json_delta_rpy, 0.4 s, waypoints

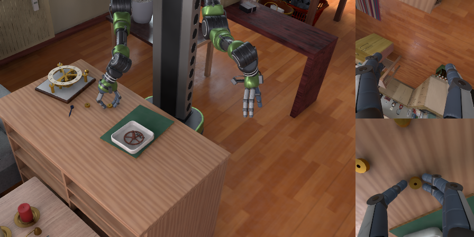R 572 4 817, 0 0 -100, -80 60 0, 30, tips 0 -24 146, 12 23 147, -12 23 146. L 532 685 1057, 33 34 -88, -94 6 -33, 126, tips 0 75 145, 12 -74 147, -12 -74 147. Base. Camera 1761 930 2073, -67 -32 -67, -46 89 4

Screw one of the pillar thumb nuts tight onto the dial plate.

{"right": {"position": {"x": 0.0, "y": -0.1, "z": -0.2}, "grip": 0.13, "thumb": {"thumb_x": 0.0, "thumb_y": 7.7, "thumb_z": 0.0}, "index": {"index_x": 0.0, "index_y": -8.0, "index_z": 0.0}, "middle": {"middle_x": 0.0, "middle_y": -7.4, "middle_z": 0.0}}, "left": {"position": {"x": 0.0, "y": -0.8, "z": 0.5}}, "base": {"forward": 0.0, "left": 0.5, "turn_left": 0.0}}
